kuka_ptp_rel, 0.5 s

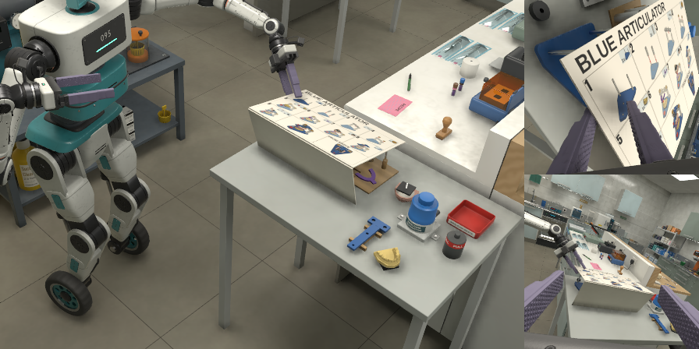R joints 5 40 54 136 -63 81 -28, 341 -254 1248, 59 80 -7, 79 -57 23, 128. L joints 78 65 -86 76 125 -40 -132, 647 349 983, 61 -51 -60, 55 -27 79, 42. Torso joints 386. Base. Camera 1380 -1409 2218, -33 69 -64, 88 47 5

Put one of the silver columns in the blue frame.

L: PTP_REL {A1 11.35, A2 0.95, A3 -8.03, A4 15.55, A5 -29.16, A6 2.02, A7 26.29}
